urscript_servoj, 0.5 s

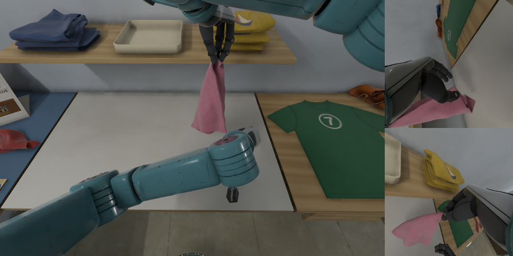R joints 112 5 -90 79 64 -114 109, 544 -59 393, 10 -10 -99, 70 -70 14, 0, tips 12 37 126, 19 52 126, 4 52 127. L joints 47 -5 -70 106 -5 -91 -3, 432 -109 199, 61 29 -74, -44 90 0, 39, tips 15 -20 124, 21 -74 125, 4 -74 125. Torso joints 354. Base. Head 0 50. Camera 130 0 606, 65 0 -76, 0 -100 0
servoj([1.9563, 0.0839, -1.5705, 1.3846, 1.1174, -1.9946, 1.9003]) # right
rq_move(255) # right
set_thumb([0.012, 0.037, 0.126]) # right
set_index([0.019, 0.052, 0.126]) # right
set_middle([0.004, 0.052, 0.127]) # right
servoj([0.8147, -0.0884, -1.2282, 1.8542, -0.0867, -1.5796, -0.0448]) # left
rq_move(151) # left
set_thumb([0.015, -0.020, 0.124]) # left
set_index([0.021, -0.074, 0.125]) # left
set_middle([0.004, -0.074, 0.125]) # left
set_torso([0.354])
set_base([0.000, 0.000, 0.0000])
set_head([-0.0005, 0.8669])

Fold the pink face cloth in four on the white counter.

servoj([1.9570, 0.0840, -1.5695, 1.3846, 1.1182, -1.9953, 1.9005]) # right
set_thumb([0.017, 0.064, 0.116]) # right
set_index([0.019, 0.039, 0.120]) # right
set_middle([0.005, 0.041, 0.121]) # right
servoj([0.9143, -0.1394, -1.2735, 1.7269, -0.0499, -1.5894, 0.0715]) # left
set_head([-0.0012, 0.8644])
